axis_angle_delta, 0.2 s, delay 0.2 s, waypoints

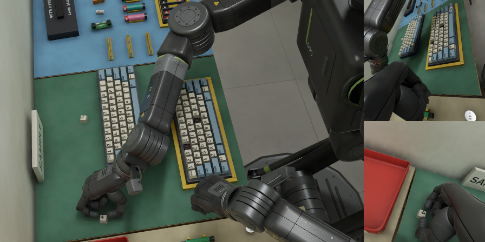R 594 194 5, 6 33 -94, 98 -18 0, 9, tips 17 30 106, 18 64 108, 7 43 74, -9 40 66, -21 39 59. L 349 247 74, 0 0 -100, -50 87 0, 0, tips 21 -44 80, 17 -47 124, 6 -44 74, -10 -40 66, -23 -39 60. Base. Camera 499 738 1115, -9 -57 -82, -99 17 -1

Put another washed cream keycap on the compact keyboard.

right position: 0.2 0.2 -0.6; rotation: -0.21 -0.87 -0.45 0.1; gripper: 0.4; thumb: 0.0 0.4 0.0; index: 0.0 -0.4 0.0; middle: 0.0 0.0 0.0; ring: 0.0 0.0 0.0; little: 0.0 0.0 0.0
left position: 0.1 -2.1 0.0; rotation: -0.68 -0.40 0.62 0.2; thumb: 0.0 0.0 0.0; index: 0.0 0.0 0.0; middle: 0.0 0.0 0.0; ring: 0.0 0.0 0.0; little: 0.0 0.0 0.0
base: 0.1 0.0 0.0
